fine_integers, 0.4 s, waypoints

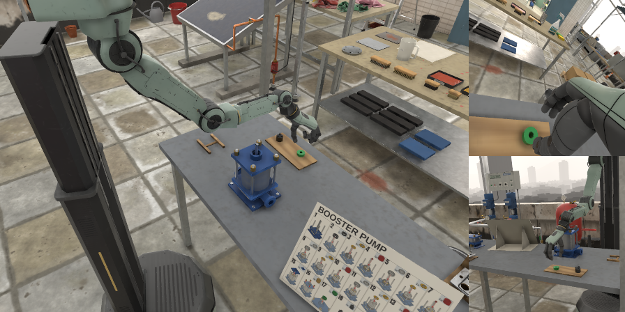R 764 226 102, 1 0 -100, 99 -13 1, 50, tips 19 22 148, 31 90 150, 8 91 150, -13 48 79. Base. Camera 222 -912 1049, 15 74 -65, 98 -19 0
76413,22645,10216,23540,20737,85,4951,1931,2177,14847,3078,9026,15035,800,9050,14990,-1321,4821,7930,0,0,0

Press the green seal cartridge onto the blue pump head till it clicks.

76380,22637,9054,23537,20638,175,4941,1940,2233,14846,3075,8997,15032,797,8974,14986,-1324,4831,7877,1,0,0
